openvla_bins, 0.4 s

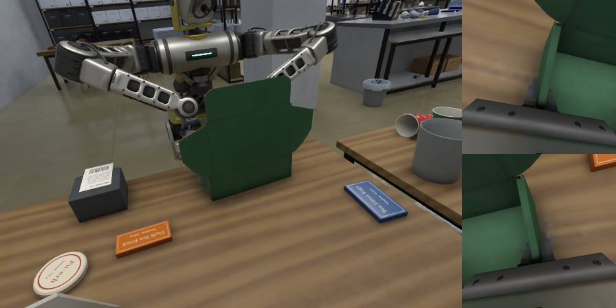R -78 73 722, 22 97 13, -92 25 -28, 9. L 143 14 788, 23 96 13, -93 26 -27, 9. Base. Camera 448, -8 -86 -51

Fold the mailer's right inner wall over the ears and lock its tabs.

128 129 128 128 128 130 82 128 128 128 130 128 127 81 128 128 128
